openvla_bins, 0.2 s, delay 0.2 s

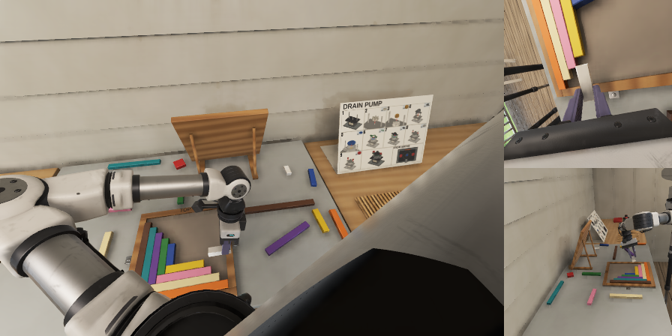R -78 227 591, -16 86 48, -16 -50 85, 21. Base. Camera 658, 0 -68 -73

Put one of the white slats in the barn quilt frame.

128 128 128 128 128 128 27 142 150 128
